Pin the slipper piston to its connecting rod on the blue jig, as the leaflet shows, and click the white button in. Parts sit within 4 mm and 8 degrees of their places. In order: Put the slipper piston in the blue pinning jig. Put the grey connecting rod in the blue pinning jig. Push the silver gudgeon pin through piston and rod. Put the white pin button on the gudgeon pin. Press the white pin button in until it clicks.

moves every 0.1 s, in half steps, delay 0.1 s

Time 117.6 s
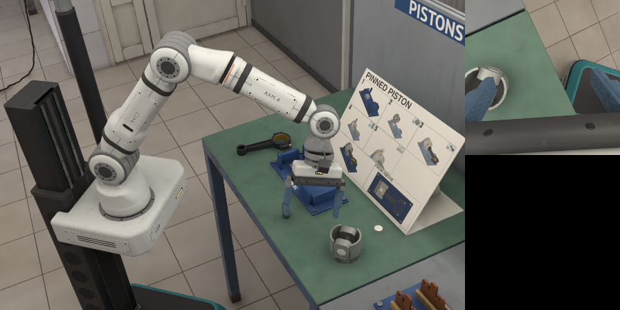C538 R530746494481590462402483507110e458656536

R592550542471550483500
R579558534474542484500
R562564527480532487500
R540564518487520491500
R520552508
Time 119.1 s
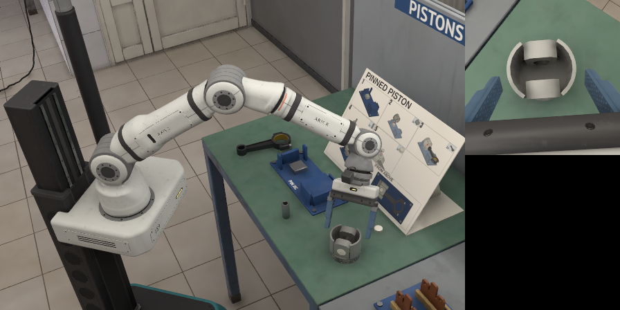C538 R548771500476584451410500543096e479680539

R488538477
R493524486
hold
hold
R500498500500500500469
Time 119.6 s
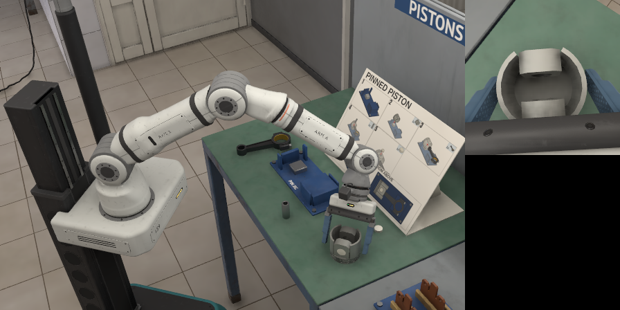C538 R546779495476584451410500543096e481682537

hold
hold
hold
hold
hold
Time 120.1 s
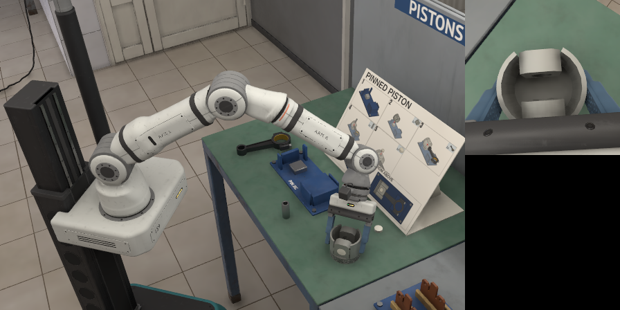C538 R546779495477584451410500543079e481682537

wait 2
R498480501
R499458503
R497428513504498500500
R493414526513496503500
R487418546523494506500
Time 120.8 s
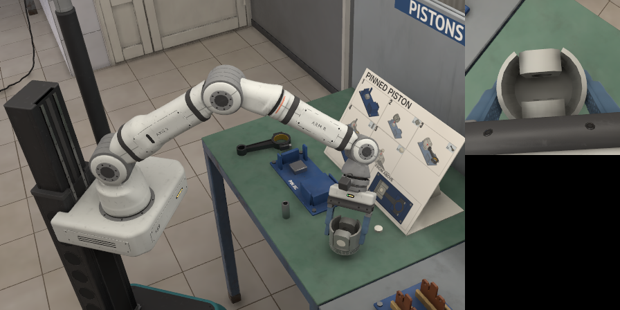C538 R545767498477586454409498542079e476676537

R482436567534490510500
R474446596549482514500
R467448619561478515500
R464456631568476511500
R463468637572476509500
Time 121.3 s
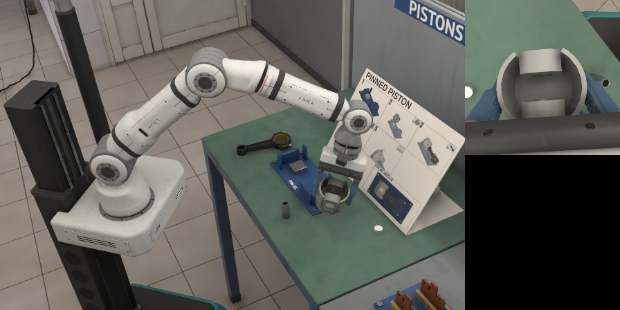C538 R539753523472596491405474520079e468665540

R464480638572474507500
R464486640574474501500
R464492640575476499500
R463496637575478494500
R464500634573480491500
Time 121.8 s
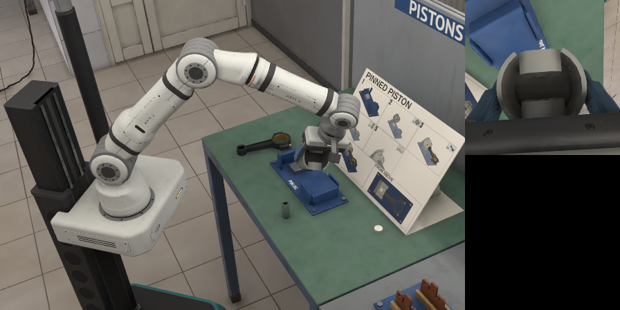C538 R529750559467584544406474479079e465661542

R466502626571482490500
R474506605558486491500
R480512581545490491500
R484528557532494493500
R487546538524496495500
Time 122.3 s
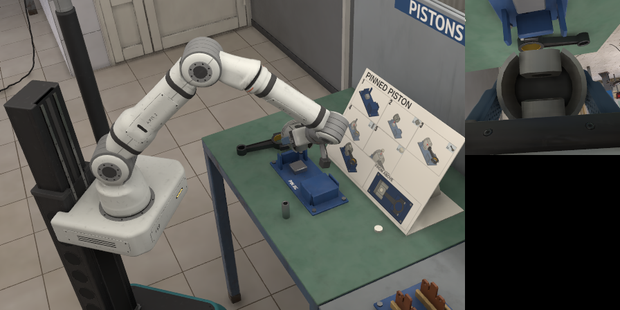C538 R523753584466559573408497460079e467664546

R494554519
R499548507506500499500
R499530503
R500518500
R499506498
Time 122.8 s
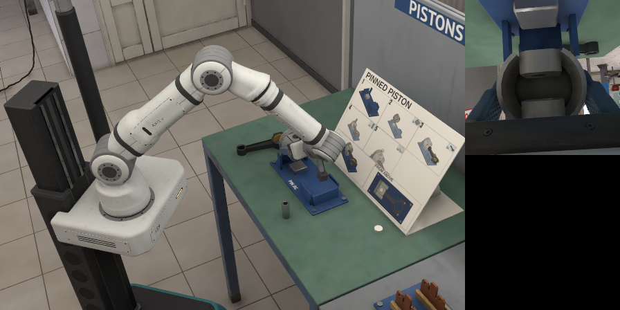C538 R522764587467555577408501460079e473670546

hold
hold
hold
R500512500
R500526500501500502500
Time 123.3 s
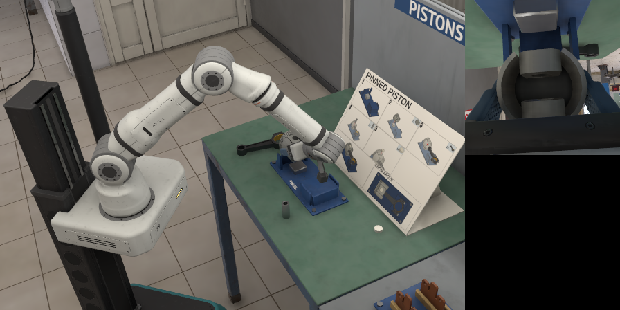C538 R522765587467555577408501460079e473670546

R500532500
R499528498
R497522499
R497520499
R500512500
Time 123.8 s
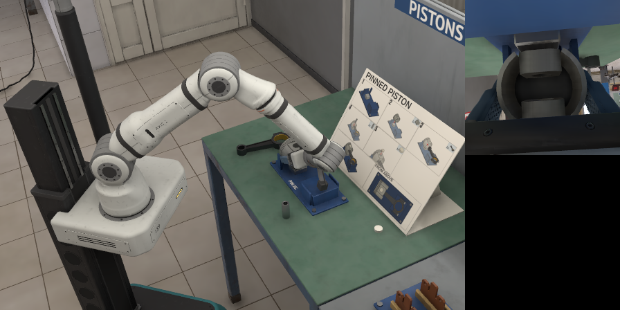C538 R522772587466555577408500460079e476674545

hold
hold
R500500500500500500517
hold
hold
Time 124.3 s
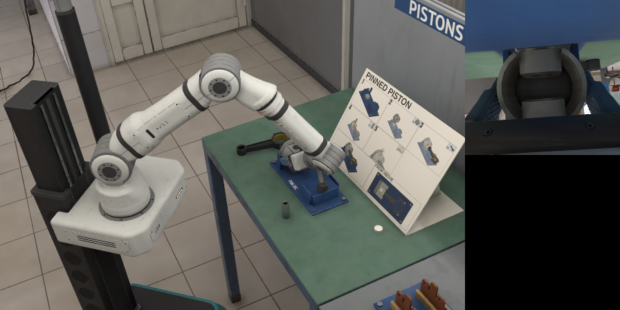C538 R522773587467555577408500460090e477675545

hold
hold
hold
R501484497
R503464492
R505438487499498498500
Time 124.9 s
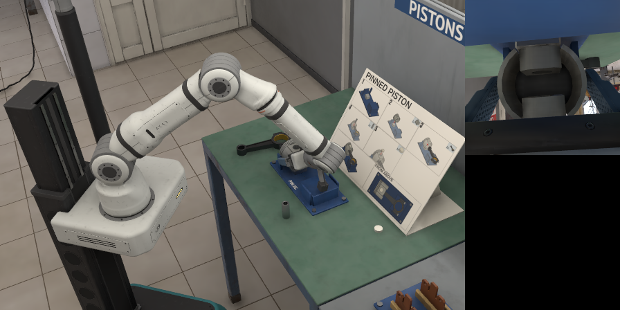C538 R522769586466555577408500460096e475673545

R505424484498498496460
R503428492498496492500
R496444502496492487500
R487464515493486477500
R480476528489480470500
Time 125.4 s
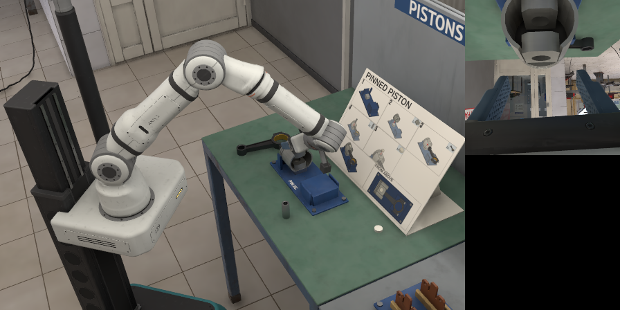C538 R522754585468561573412508454067e466663546

R473484540484470459500
R470486548481462452500
R468490552480458450500
R468494552478454451500
R467500550475450454500
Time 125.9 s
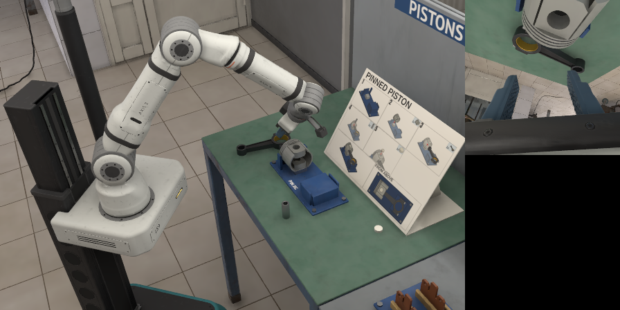C538 R515751596476581554436529429056e455653555

R467504550472448458500
R467510550472448461500
R469516551472446465500
R468522549470446470500
R471528545470448475500
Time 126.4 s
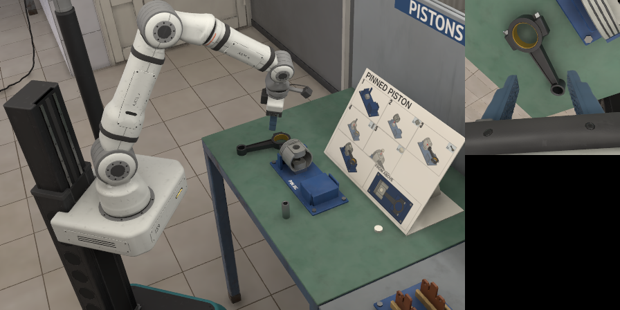C538 R506754611491598519493519402056e440646569

R477530538475456481500
R483536529480466487500
R486554518485476492500
R490568512488484495500
R495564507494492496500
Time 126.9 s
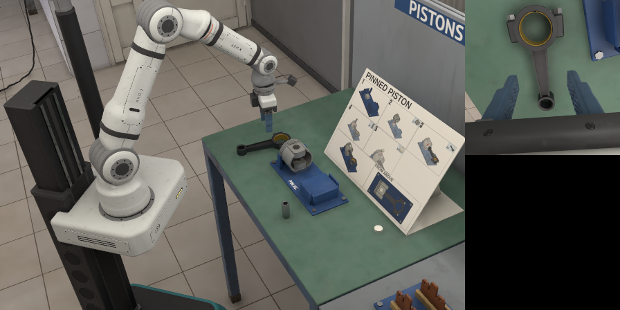C538 R501767618500600500522500403056e441649579

R499548503
R498524501
R498508501500500500500
R500500500
hold
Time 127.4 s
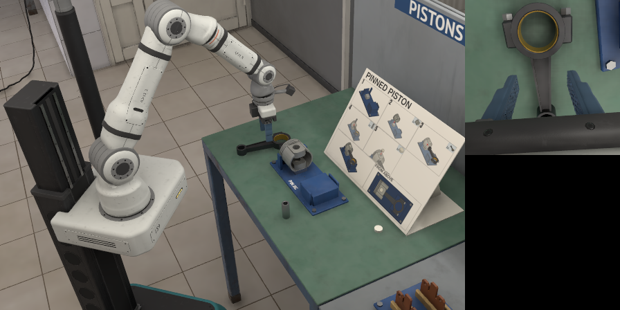C538 R501773618500600499524499403056e444652581

hold
hold
R500512500500500500484
R501526502502500499500
R501540502
R501544502502500499500
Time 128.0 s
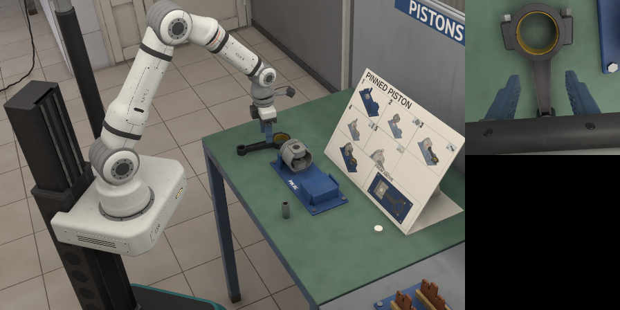C538 R502777618501600500524500403043e446653583

R500540500
R500530500
R500516500
hold
hold
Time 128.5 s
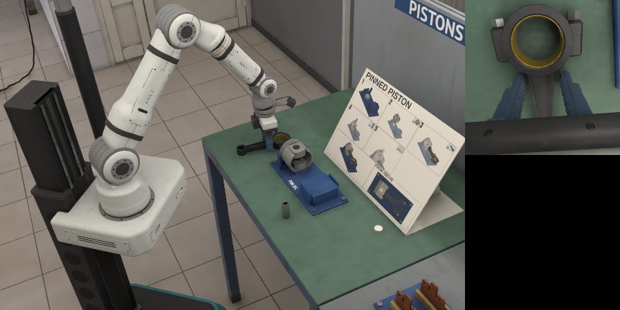C538 R502785619501600500524500403040e449657585

R500500500500500500472
R500500500
hold
hold
hold
hold
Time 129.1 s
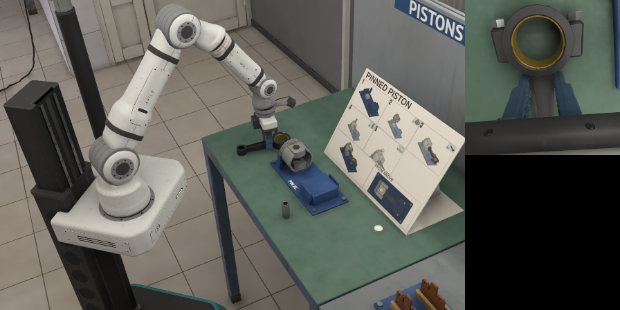C538 R502785619501600500524500403026e449657585

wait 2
R500480500
R502458499
R510426497502504499500
R521406492502508499500
R543408488500516500500
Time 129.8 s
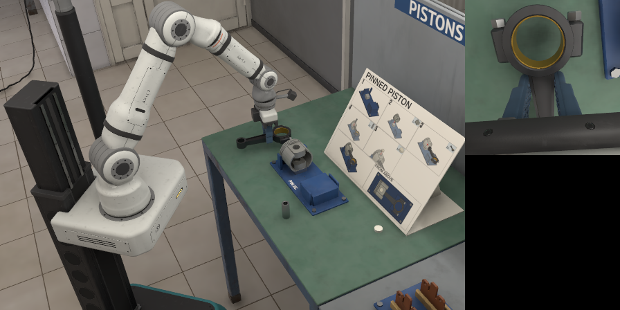C538 R504772618501600501521501402026e444652581

R564424480500524500500
R587436468500536500500
R600438453499546498500
R600442435499554498500
R595452422499558498500
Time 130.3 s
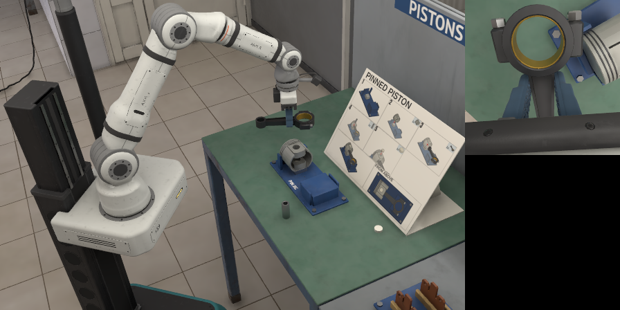C538 R525755608500600500486500401026e450653574

R585468405502564499500
R571480391502566499500
R552486379500568500500
R534488374497566499500
R512488371499562498500
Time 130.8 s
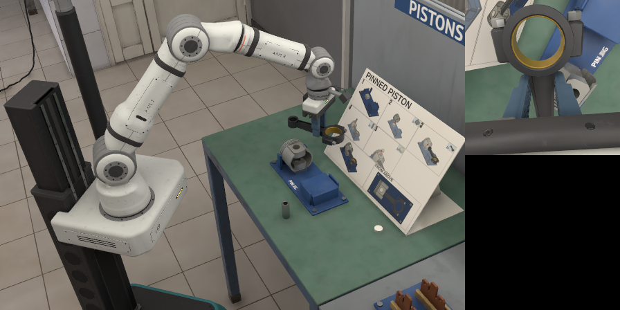C538 R542750579500600501432501426026e458656562

R495486373499556498500
R481486389500546500500
R476494411500536500500
R482516440498524501500
R486540462498514501500
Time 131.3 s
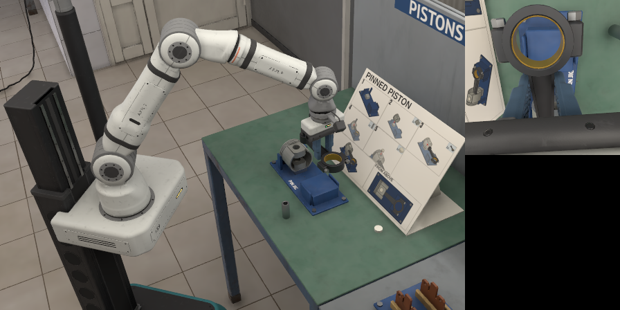C538 R539750553501600501409501458026e454652551

R491568487
R495582503
R495574512
R495554512
R496530506
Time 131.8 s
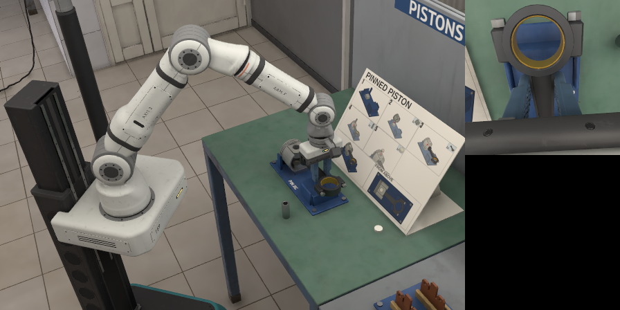C538 R538768552500600501408501460026e460657550

R497514504
hold
R498496501
hold
hold
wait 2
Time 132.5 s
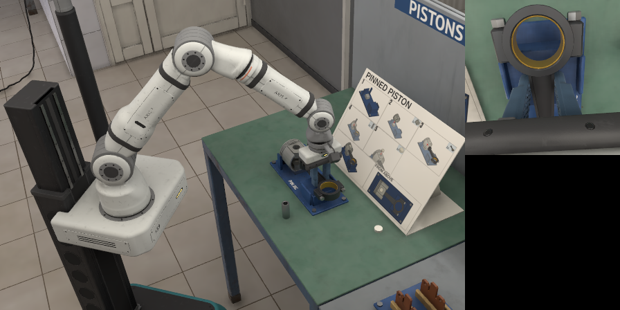C538 R537771553500600501409501460026e462658551

hold
R497494499
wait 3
R498496501
R497498504499500498500
R497500508
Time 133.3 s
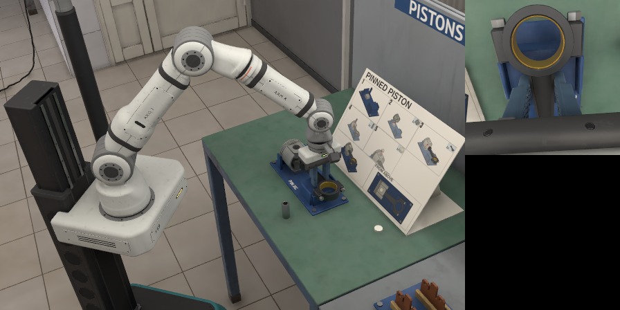C538 R537772553501600501409501460026e461658551

R495502509499500498500
R495500509499500498500
R494498510
R495494512
R495496512
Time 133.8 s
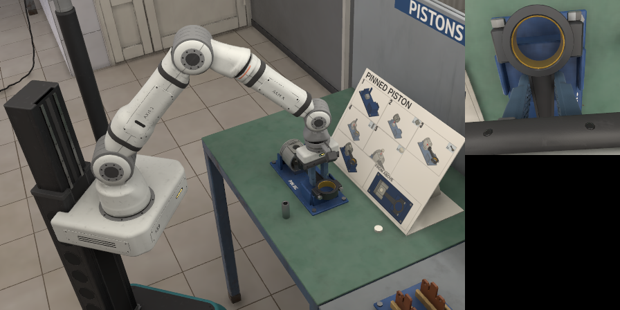C538 R536772555502600500409502460026e461658552

R495496512
R494496510
R495494512
R495494512
R495496512
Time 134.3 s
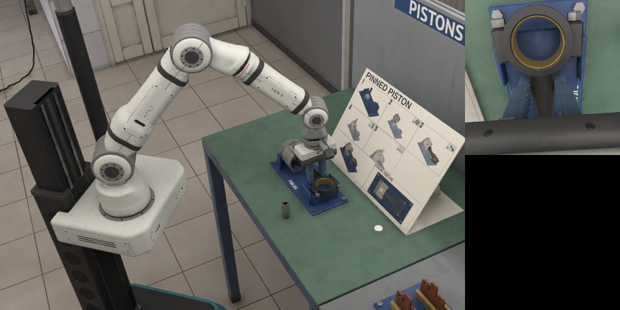C538 R535772558502600500409502459026e460657553

R494496510
R494496510
R494494510
R495494512
R495496512
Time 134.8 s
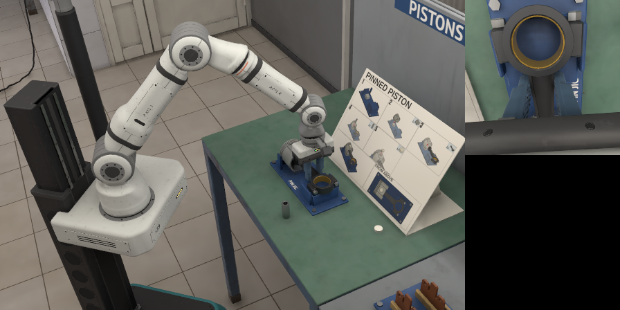C538 R534772561502600500409502460026e460657555

R494496510
R494496510
R494496510
R495498509
R496498506
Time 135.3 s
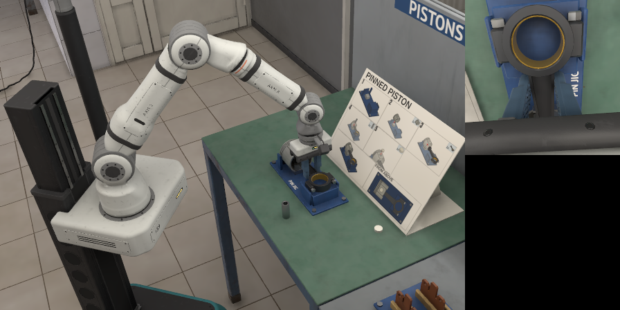C538 R532773564502600500409502460026e459656556

hold
hold
R500496500
R500500500500500500514
hold
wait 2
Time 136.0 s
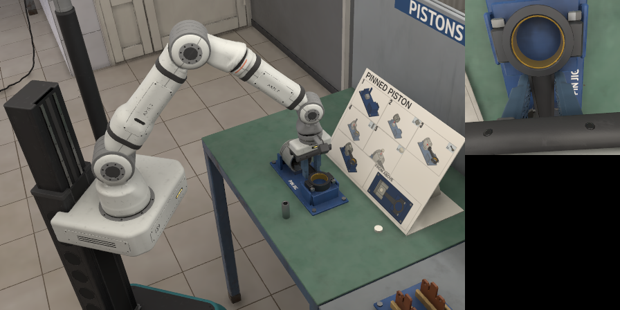C538 R532773564501600500409501460032e459656556

hold
hold
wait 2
R500482500
R500464500
R496442497
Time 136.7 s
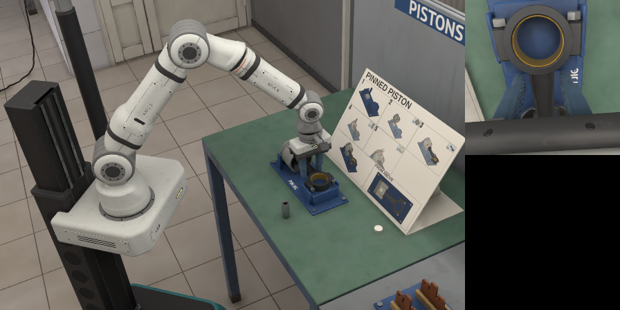C538 R532769564502600500409502459040e457655556

R491434491500500500510
R484438477
R472456462
R455476440
R443490421
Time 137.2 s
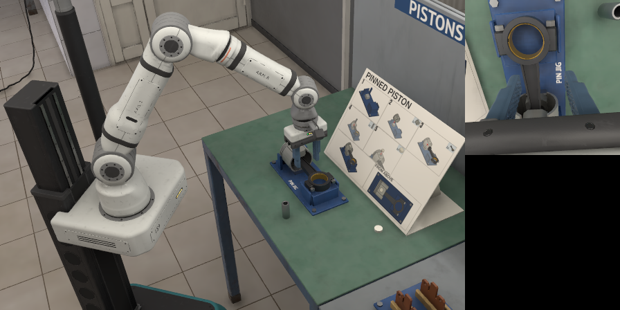C538 R526757556502600500409502459050e447648552

R436500411
R437510413
R448526430501502502500
R462540450
R479546470
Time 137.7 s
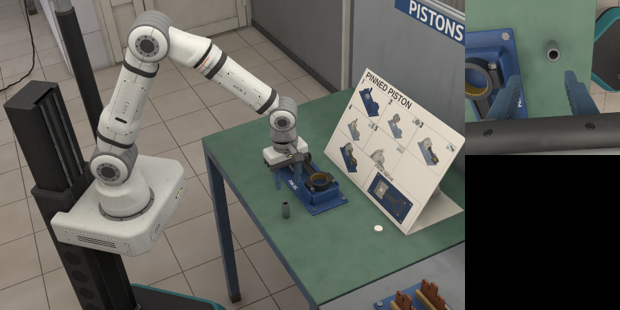C538 R512761537502600501408502460050e440644544

R491540487
R496522497
R497508499
hold
hold
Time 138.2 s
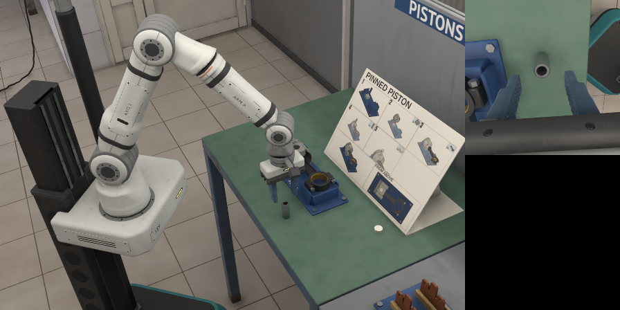C538 R511767535501600501408501460050e442645543

hold
hold
R503500501
hold
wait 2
R500516500498498501486
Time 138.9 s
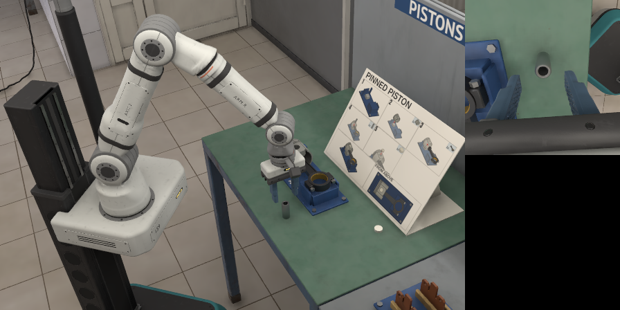C538 R511767535501600501408501460050e443645543

R499532498
R500540500
R500536500
R500522500
hold
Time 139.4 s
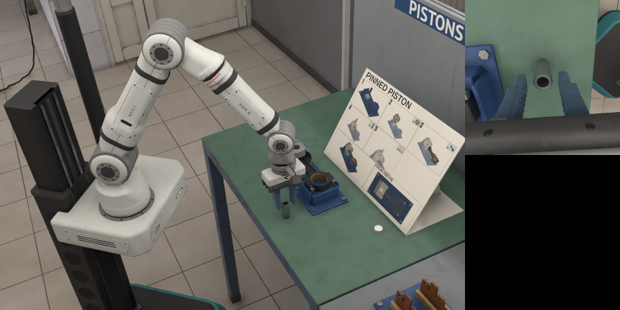C538 R511775535501600500409501459036e447648543

hold
R500498500500500500473
hold
hold
hold
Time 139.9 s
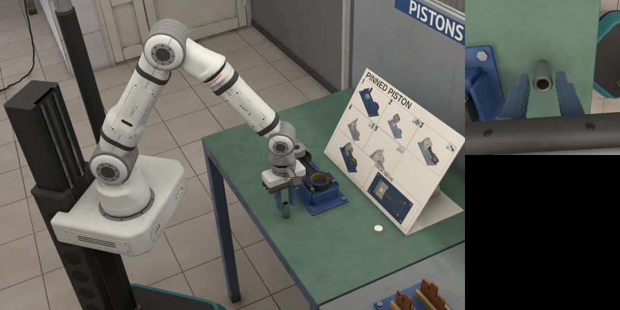C538 R511775535501600500409500459022e448648543

hold
hold
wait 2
R500482500
R500460500
R500434504
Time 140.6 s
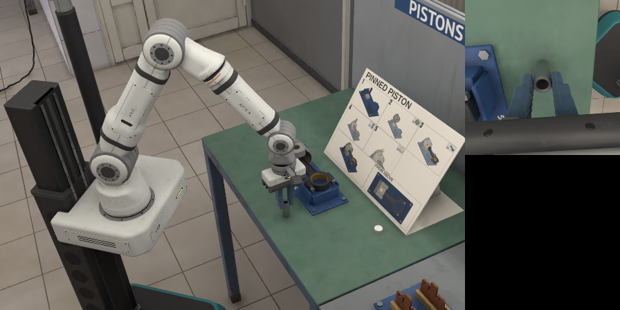C538 R511771535501600500409500459021e446647543

R502420513
R508420530
R512430552
R519446580
R525456601
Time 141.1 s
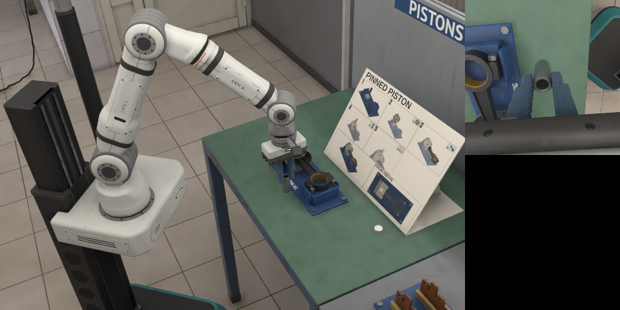C538 R514753545501600500409501459021e437642548

R527460614
R528462616
R527464614
R525470606
R520486586
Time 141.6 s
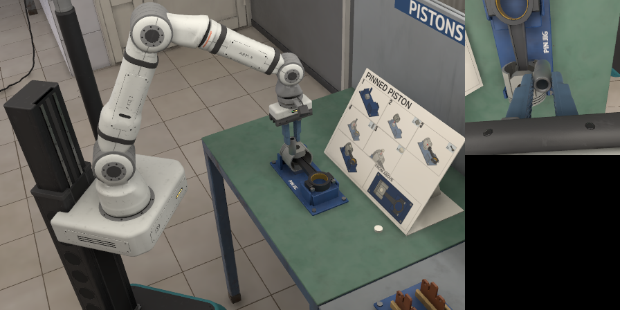C538 R521743575501600500409500459021e439643558

R516504564
R511522539
R505532520
R502526508
R501514502
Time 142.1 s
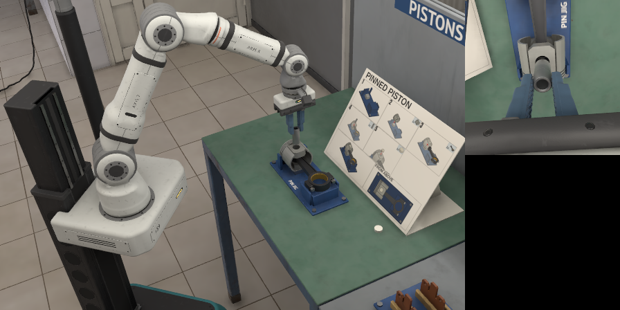C538 R523748584500600500409500459021e443646563

R500506500
hold
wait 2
R497500499
R497506499499500498500
R498510501
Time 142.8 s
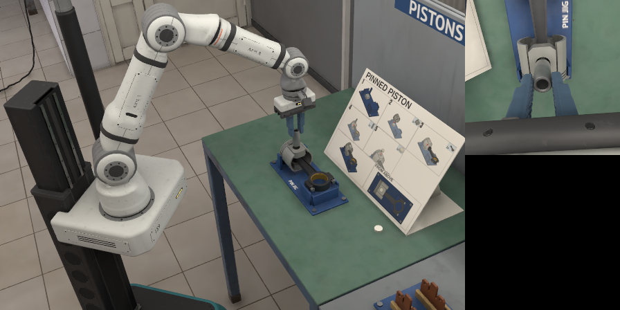C538 R523749584501600500409501459021e444647563

R498510501
R500510500
R500510500
R500510500
R500510500
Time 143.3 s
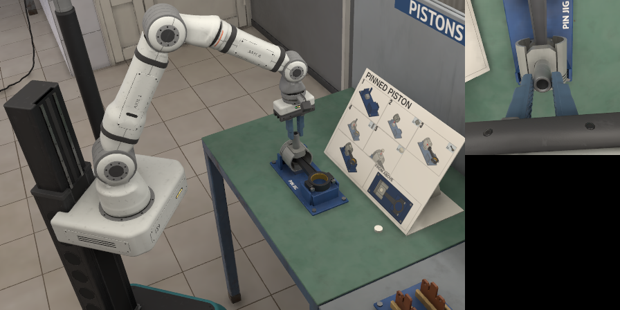C538 R523752585501600500409501459021e445647563

R499512498
R499512498
R499512498
R499512498
R499512498
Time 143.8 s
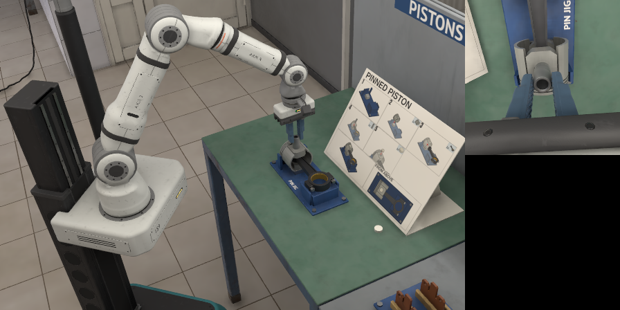C538 R523756585501600500409501459021e446648564

R500510500
R500510500
R500510500
R499510498
R499510498
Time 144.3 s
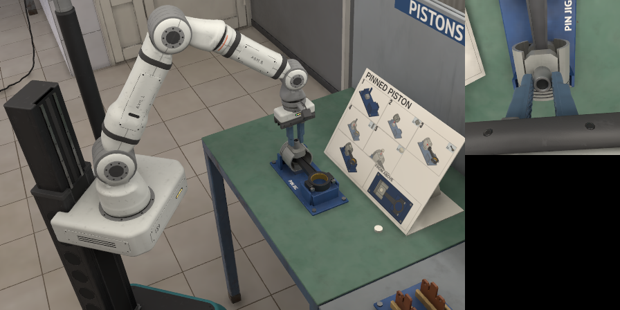C538 R523759585501600500409501459021e448649564

R499510498
R500512500
R500510500
hold
hold
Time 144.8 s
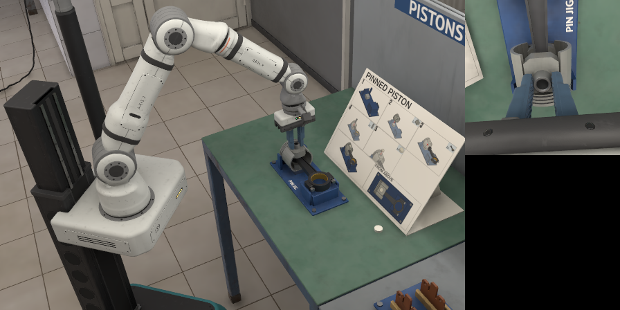C538 R523762585501600500409501459021e449650564

hold
R499500498500500500511
hold
hold
hold
hold
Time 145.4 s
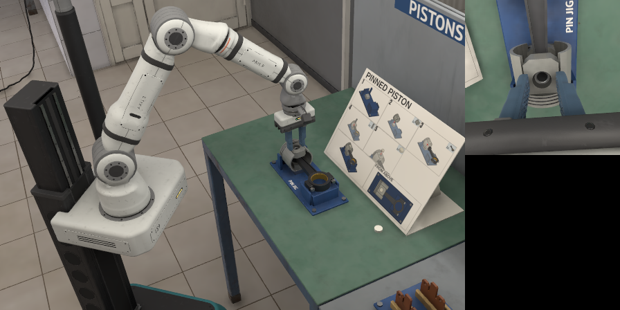C538 R523762584501600500409501459032e449650564

hold
R500482500
R503466496499498498518
R511456486499492498500
R523462469500484500500
R541478447500474500500
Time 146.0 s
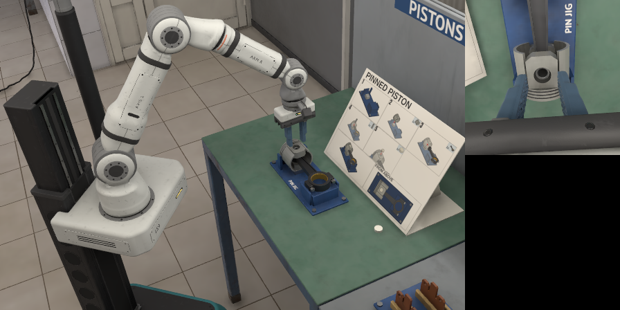C538 R524755582502600499410502456043e447648562

R551498428500464500500
R562510414500456500500
R570514403500452500500
R574514397500450500500
R572514398498450501500
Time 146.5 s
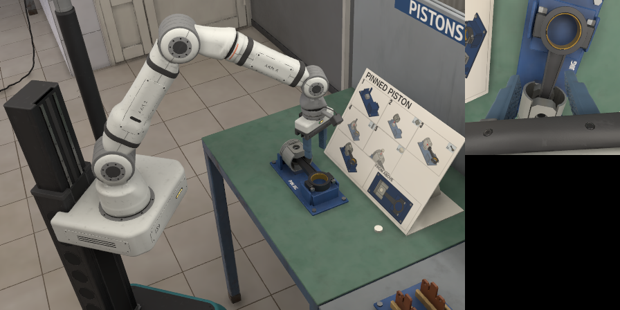C538 R540755561502600500432502427050e458655553

R573514399498450501500
R573514399500450500500
R572514398500450500500
R570514398499450498500
R568524406499452498500
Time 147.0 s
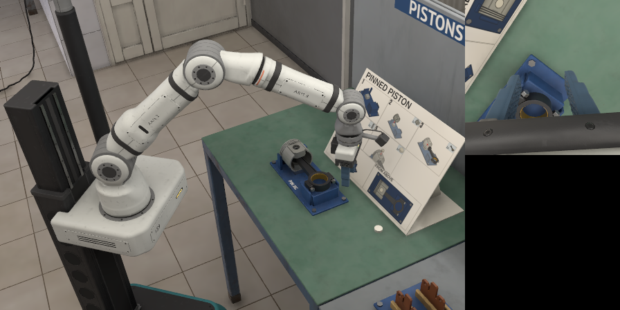C538 R559759534501600501471501404050e473670541

R561536416499458498500
R548552434499468498500
R535562454499476498500
R519558475500486500500
R508546489
